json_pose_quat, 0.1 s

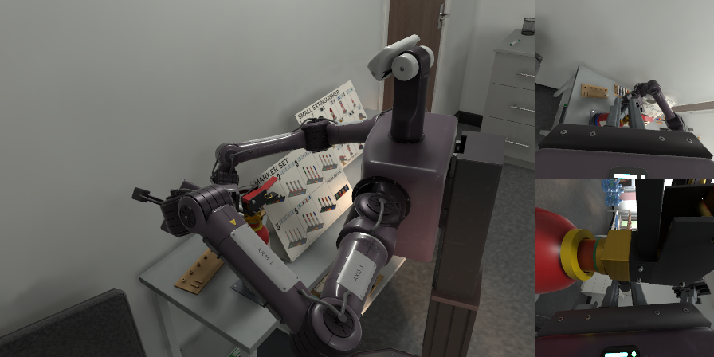R 463 133 274, -55 82 -13, -17 4 98, 19. L 490 293 458, 53 -69 -50, -23 -68 69, 13. Base. Camera -82 1002 1084, 37 -75 -54, -91 -41 -7
{"right": {"position": [0.463, 0.133, 0.274], "rotation": [0.155, 0.260, -0.705, -0.641], "gripper": 0.019}, "left": {"position": [0.490, 0.293, 0.458], "rotation": [0.398, 0.866, 0.006, 0.303], "gripper": 0.013}, "base": [0.000, 0.000, 0.000]}

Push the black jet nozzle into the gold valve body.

{"right": {"position": [0.463, 0.129, 0.274], "rotation": [0.155, 0.260, -0.705, -0.642], "gripper": 0.000}, "left": {"rotation": [0.399, 0.866, 0.007, 0.303]}}
